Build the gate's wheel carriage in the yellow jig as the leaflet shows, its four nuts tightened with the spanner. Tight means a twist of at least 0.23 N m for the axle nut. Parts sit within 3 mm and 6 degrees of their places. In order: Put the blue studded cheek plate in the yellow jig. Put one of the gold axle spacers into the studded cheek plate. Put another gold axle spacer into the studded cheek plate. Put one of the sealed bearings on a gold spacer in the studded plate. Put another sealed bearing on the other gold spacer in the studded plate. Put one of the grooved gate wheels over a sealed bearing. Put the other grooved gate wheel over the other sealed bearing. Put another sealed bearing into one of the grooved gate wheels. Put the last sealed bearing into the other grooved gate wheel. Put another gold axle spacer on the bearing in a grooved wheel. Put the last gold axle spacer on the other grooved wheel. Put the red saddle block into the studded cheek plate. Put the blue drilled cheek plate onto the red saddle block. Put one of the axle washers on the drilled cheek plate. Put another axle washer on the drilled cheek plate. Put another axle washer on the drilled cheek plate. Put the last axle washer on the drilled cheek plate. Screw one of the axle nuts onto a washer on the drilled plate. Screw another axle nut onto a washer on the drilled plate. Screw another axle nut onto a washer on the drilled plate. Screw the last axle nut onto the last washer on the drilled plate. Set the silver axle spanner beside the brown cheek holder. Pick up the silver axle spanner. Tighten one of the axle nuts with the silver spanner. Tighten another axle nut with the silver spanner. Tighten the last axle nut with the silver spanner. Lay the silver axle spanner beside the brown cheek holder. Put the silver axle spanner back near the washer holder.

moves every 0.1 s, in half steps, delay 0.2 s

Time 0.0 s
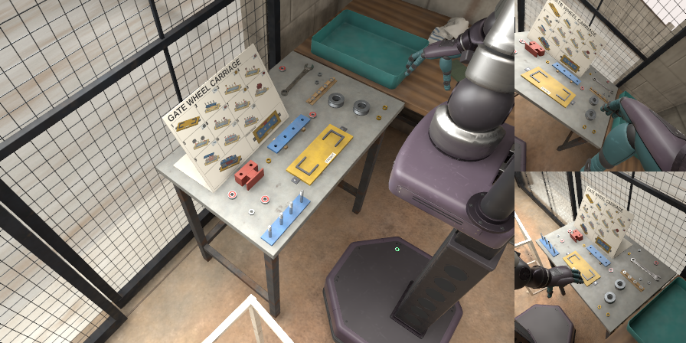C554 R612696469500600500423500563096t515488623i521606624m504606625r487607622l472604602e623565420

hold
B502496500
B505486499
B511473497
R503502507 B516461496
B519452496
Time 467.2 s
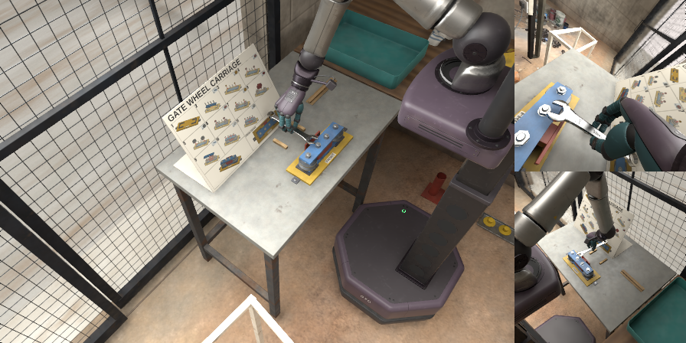C554 R515746475503600496430499429013t517532625i525560626m507560625r490544556l478542551e551611484

R506516511499424504500
R504518513499420504500
R506518513502420502500e472552483
R506518513502420502500
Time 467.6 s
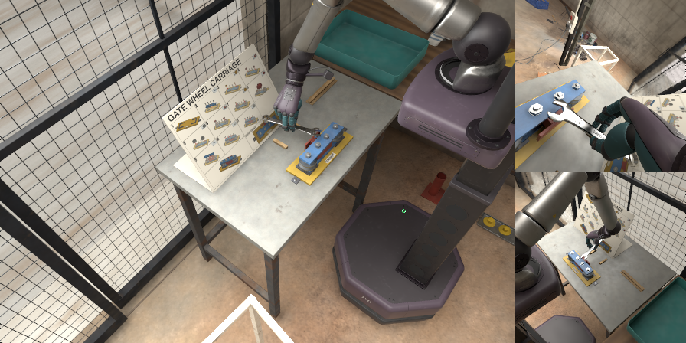C554 R516747476502600497461497408013t517532625i525560626m507560625r490544556l478542551e548615481

R506520513502420502500
R504520511499420504500
R504520513499422504500e470554460
R504520513502422502500e466554439
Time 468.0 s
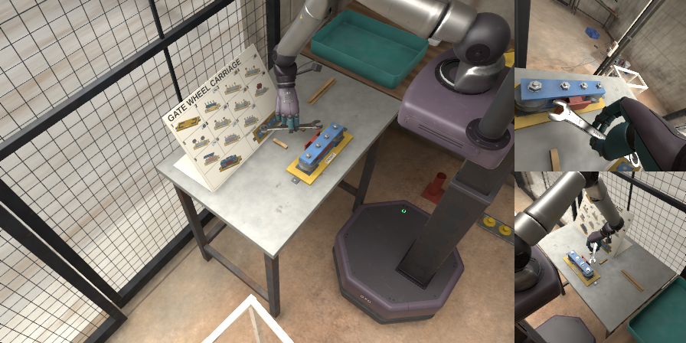C554 R516750479501600498509498400013t517532625i525560626m507560625r490544556l478542551e543624477

R504520511502422502500e462558416
R505522509502424502500e466558415
R503536507502442502500e473568430
R503550505502464500500e485568455
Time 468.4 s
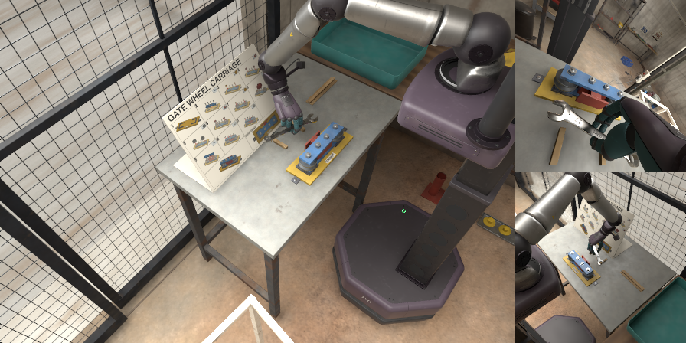C554 R516754481500600498553498415013t517532625i525560626m507560625r490544556l478542551e538633468

R504548503500484500500e493558481
R504532503
R502520500
R502512500
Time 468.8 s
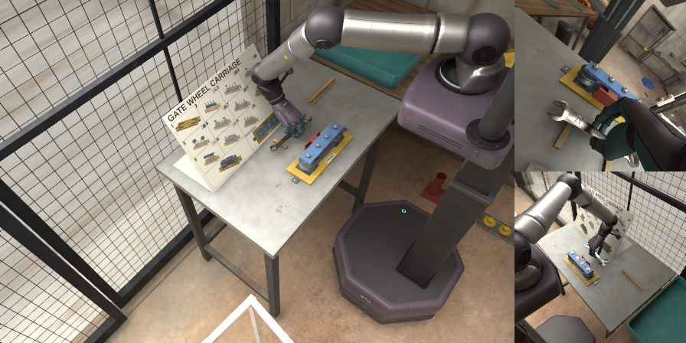C554 R516762482500600499574499433013t517532625i525560626m507560625r490544556l478542551e534644459

hold
Rt501513496i498491497m499494497
Rt500504499i499497499m500498499
R502500500t500499500i500501500m500501500
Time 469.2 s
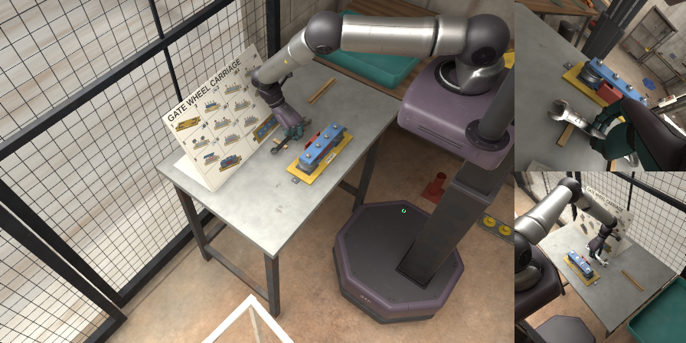C554 R516764482500600499574499433013t517532625i525560626m507560625r490544556l478542551e534646459

R502490500t500497500i500504500m500504500
R504480501t501496500i500506500m500506500
R504470499502500500500t500493499i500509499m500508500r500498503l501498502
R504468499t499496499i499506499m500505500r500499503l500499503
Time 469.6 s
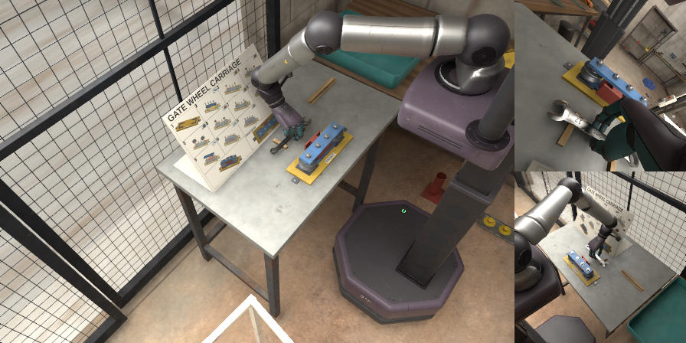C554 R516764482500600499574499433016t516530625i525561626m507561625r490544556l478542551e534646459

R502476498t499498500i499503500r500499505l500499504
Rt499500500i499500500r500499503l500499503
Ri500499500r500497504l501498504
Rr500498504
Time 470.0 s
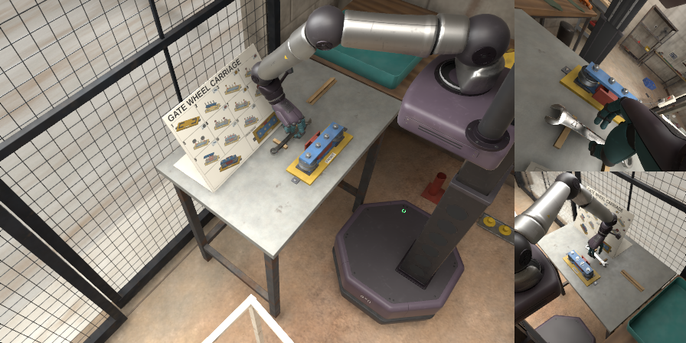C554 R517760482500600500574500433029t516525624i524569625m506569625r490542559l478541554e534642457

Rl501499503
Rr500500502
R502498500502512500500i500501500m500501500r500500502
R502498500502536500500l500500501
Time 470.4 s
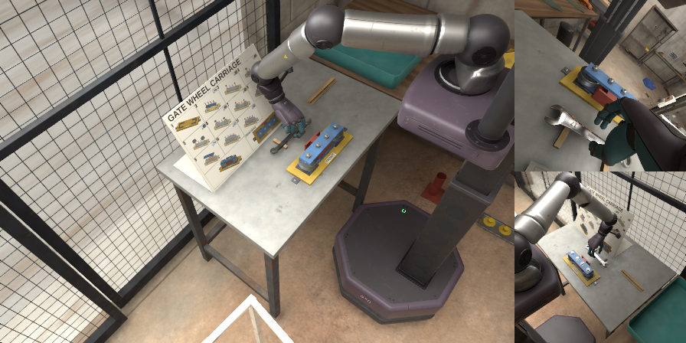C554 R516759482500600500574500433029t515525624i524569625m506569625r490540564l479539558e534641457

R502498502500558500500
R502498502500572500500
R502496502500580500500
R502496500500582500500
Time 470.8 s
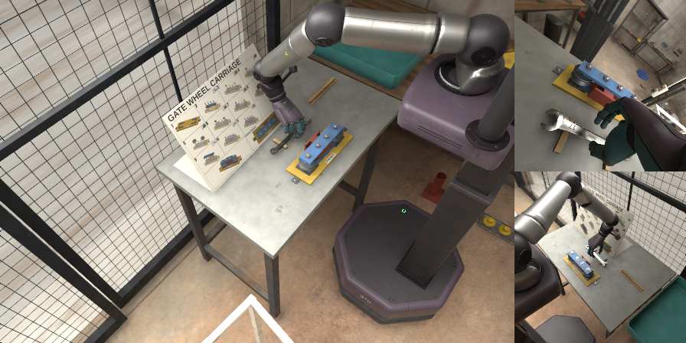C554 R516759482500600500562500422030t515525624i524569625m506569625r490540566l479539559e535640460

R502496498500582502500e515466541
R502496500500582502500
R502496500500582502500
R502498500500582500500
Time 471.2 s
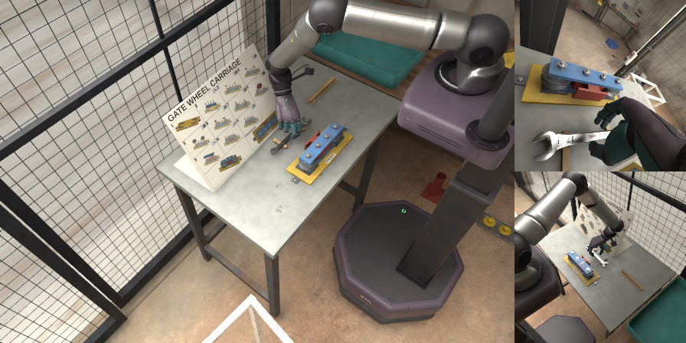C554 R516759482501600500519500402030t515525624i524570625m506569625r490540566l478539560e537636467

R502496500500582500500
R502496500500582500500
R504496501500582500500
R504498501500580500500
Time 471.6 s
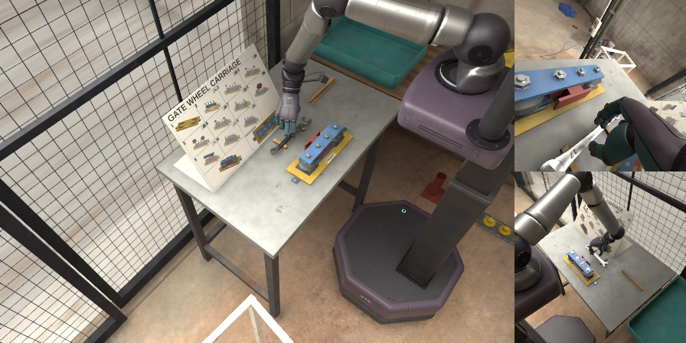C554 R516759482501600500470500405030t515525624i524570625m506569625r490540566l478539560e539630472

R504498501500580500500
R502496500500580500500
R502496500502582500500
R502496500502582500500
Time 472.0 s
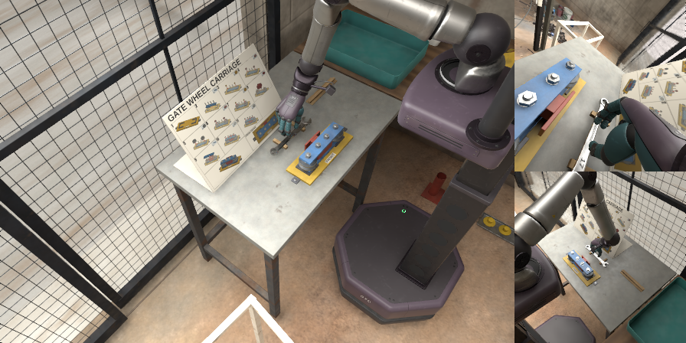C554 R516758482501600500428500430030t515525624i524570625m506569625r490540566l478539560e543624477

R504498501502582500500
R504498501500582500500
R502498500500582500500
R502498500502582500500
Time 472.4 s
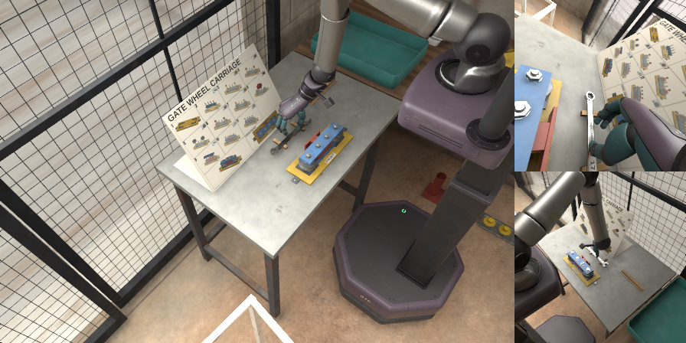C554 R516758482501600500404501472030t515525624i524570625m506569625r490540566l478539560e545620478

R502498502502582500500
R504496503502582500500
R502496502502582500500
R502496500502578500500
